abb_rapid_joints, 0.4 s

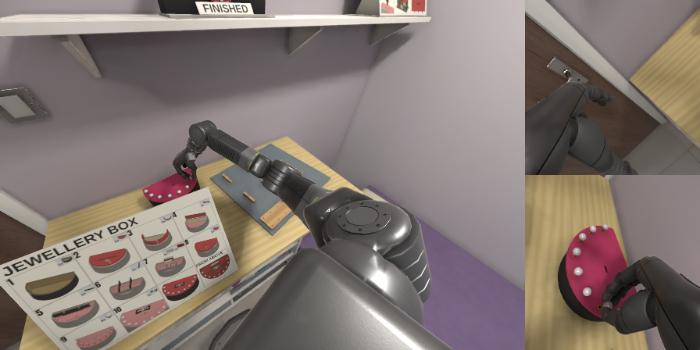R joints 55 30 -34 67 60 -73 -26, 618 -240 119, -2 -5 -100, 76 65 -5, 6, tips 15 35 125, 24 56 126, 7 57 125, -10 41 59, -21 40 54. L joints 86 40 -57 45 82 -74 -27, 659 378 280, -1 0 -100, -89 45 1, 96, tips 15 13 123, 23 -104 125, 6 -106 126, -10 -40 66, -21 -39 59. Torso joints 314. Base. Head -47 43. Camera 63 -59 629, 47 -54 -70, -73 -68 2
T_ROB_R: MoveAbsJ [55.1,29.6,-34.0,66.8,59.8,-73.5,-26.4], vmax, fine, tool0;
T_ROB_R: g_MoveTo 6.3;
T_ROB_R: Set_thumb [15.3,35.1,124.5];
T_ROB_R: Set_index [23.6,55.5,125.7];
T_ROB_R: Set_middle [6.6,57.3,125.3];
T_ROB_R: Set_ring [-10.4,41.2,59.2];
T_ROB_R: Set_little [-21.2,40.4,53.9];
T_ROB_L: MoveAbsJ [85.7,40.0,-57.2,45.2,81.7,-74.0,-26.6], vmax, fine, tool0;
T_ROB_L: g_MoveTo 96.0;
T_ROB_L: Set_thumb [14.7,12.6,122.8];
T_ROB_L: Set_index [23.3,-103.9,124.9];
T_ROB_L: Set_middle [6.2,-106.2,125.6];
T_ROB_L: Set_ring [-9.8,-39.9,65.7];
T_ROB_L: Set_little [-21.3,-39.3,59.5];
Set_torso [314.4];
Set_base [0.0,0.0,0.0];
Set_head [-47.3,43.3];

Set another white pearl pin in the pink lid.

T_ROB_R: MoveAbsJ [54.5,28.8,-34.1,64.8,59.4,-71.3,-27.9], vmax, fine, tool0;
T_ROB_R: g_MoveTo 0.0;
T_ROB_R: Set_thumb [15.3,40.4,122.7];
T_ROB_R: Set_index [23.3,53.6,124.8];
T_ROB_R: Set_middle [6.4,55.0,124.4];
T_ROB_R: Set_ring [-10.2,41.4,59.3];
T_ROB_R: Set_little [-21.4,40.4,54.8];
T_ROB_L: MoveAbsJ [85.7,39.9,-57.2,45.1,81.8,-74.1,-26.6], vmax, fine, tool0;
T_ROB_L: Set_thumb [14.8,12.6,122.7];
T_ROB_L: Set_index [23.3,-105.4,125.0];
T_ROB_L: Set_middle [6.1,-106.4,125.6];
T_ROB_L: Set_little [-21.1,-39.3,59.4];
